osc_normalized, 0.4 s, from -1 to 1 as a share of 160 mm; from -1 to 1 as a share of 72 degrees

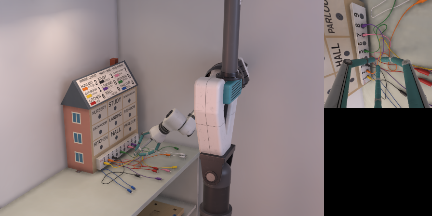R 531 -376 62, 70 -3 -72, -59 55 -59, 20, tips 0 -16 199, 14 8 199, -15 8 199. Base. Camera -472 1439 1011, 41 -85 -33, -90 -43 -1

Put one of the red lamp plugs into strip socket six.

[-0.147, 0.075, 0.043, 0.283, 0.182, -0.398, 0.77, 0.000, 0.000, 0.000, 0.000, 0.000, 0.000, 0.000, 0.000, 0.000, 0.000, 0.000, 0.000]
